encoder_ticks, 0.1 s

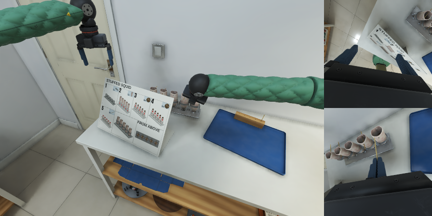R joints 88 48 -95 122 48 -81 -73, 763 -163 182, 59 -7 -80, -39 -89 -21, 2. L joints 106 50 -92 97 -79 98 -133, 805 299 373, 0 0 -100, 0 -100 0, 110. Torso joints 723. Base. Camera 150 1 633, 77 0 -63, 0 -100 0
3053,2591,967,3437,2600,1125,1215,2,3248,2621,997,3152,1145,3163,536,110,723,0,0,2048

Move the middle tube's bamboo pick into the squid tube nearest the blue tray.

3018,2600,938,3476,2438,1117,1287,0,3249,2621,997,3151,1145,3163,536,110,723,0,0,2048
